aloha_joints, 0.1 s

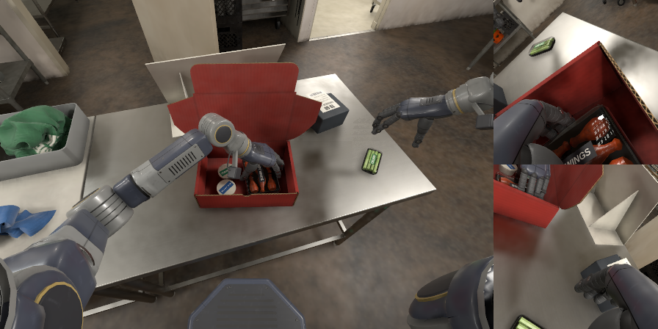R joints 66 77 -71 57 104 -86 -71, 522 -421 145, 0 0 -100, 50 87 0, 93, tips 15 -7 124, 20 100 126, 4 100 125, -12 101 122, -28 101 104. L joints 20 49 -70 82 66 -68 -34, 463 -46 29, 0 -1 -100, -15 99 -1, 96, tips 14 12 123, 20 -102 125, 4 -99 126, -12 -100 122, -28 -103 102. Torso joints 515. Base. Head 0 55. Camera 105 -1 605, 57 0 -82, 0 -100 0
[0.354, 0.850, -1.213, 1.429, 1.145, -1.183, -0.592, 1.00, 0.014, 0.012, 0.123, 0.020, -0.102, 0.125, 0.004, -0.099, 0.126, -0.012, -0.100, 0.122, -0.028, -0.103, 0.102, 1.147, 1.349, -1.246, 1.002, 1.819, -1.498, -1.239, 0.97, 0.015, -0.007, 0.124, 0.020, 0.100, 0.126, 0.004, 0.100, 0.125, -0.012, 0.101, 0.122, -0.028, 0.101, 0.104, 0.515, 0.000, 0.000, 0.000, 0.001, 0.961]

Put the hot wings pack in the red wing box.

[0.354, 0.853, -1.211, 1.428, 1.147, -1.186, -0.592, 0.87, 0.014, -0.013, 0.128, 0.020, -0.094, 0.127, 0.004, -0.088, 0.125, -0.012, -0.096, 0.123, -0.028, -0.106, 0.101, 1.147, 1.350, -1.246, 1.001, 1.819, -1.499, -1.238, 0.96, 0.015, -0.007, 0.124, 0.020, 0.100, 0.126, 0.004, 0.101, 0.125, -0.012, 0.100, 0.122, -0.028, 0.101, 0.104, 0.515, 0.000, 0.000, 0.000, 0.002, 0.961]
